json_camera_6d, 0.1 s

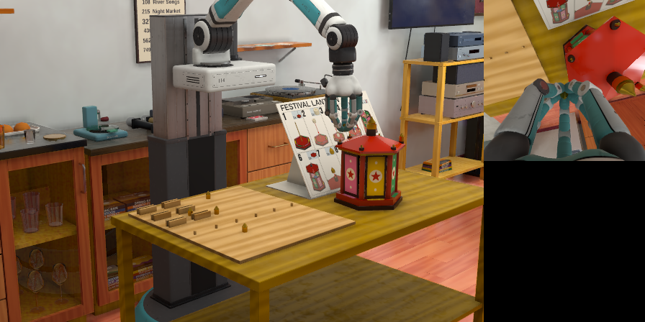R 294 -100 1930, 6 97 23, 87 6 -48, 8, tips 0 -12 146, 11 -3 146, 7 10 146, -7 10 146, -12 -4 146. Base. Camera 605, 0 -97 -24
{"arm": {"position": [0.294, -0.100, 1.930], "rotation": [0.482, -0.229, 0.846, 0.874, 0.061, -0.482], "gripper": 0.008, "thumb": [0.000, -0.012, 0.146], "index": [0.011, -0.003, 0.146], "middle": [0.007, 0.010, 0.146], "ring": [-0.007, 0.010, 0.146], "little": [-0.012, -0.004, 0.146]}, "base": [0.000, 0.000, 0.000]}

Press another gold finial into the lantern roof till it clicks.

{"arm": {"position": [0.347, -0.101, 1.920], "rotation": [0.302, -0.249, 0.920, 0.951, 0.010, -0.310], "gripper": 0.009, "thumb": [0.000, 0.007, 0.133], "index": [-0.016, 0.005, 0.126], "middle": [-0.009, -0.013, 0.126], "ring": [0.009, -0.012, 0.125], "little": [0.015, 0.006, 0.125]}, "base": [0.000, 0.000, 0.000]}
